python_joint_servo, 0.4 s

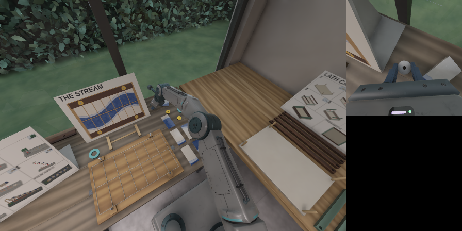R joints -69 76 35 42 -22 47 -35, 128 781 28, -21 37 -91, 86 50 0, 35. Torso joints 516. Base. Head 60 54. Camera -40 214 717, 29 51 -81, 87 -50 0
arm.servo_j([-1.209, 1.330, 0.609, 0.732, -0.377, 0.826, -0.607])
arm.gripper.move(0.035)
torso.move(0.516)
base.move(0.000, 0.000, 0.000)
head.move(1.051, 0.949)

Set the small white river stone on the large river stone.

arm.servo_j([-1.152, 1.181, 0.617, 0.891, -0.360, 0.829, -0.576])
arm.gripper.move(0.026)
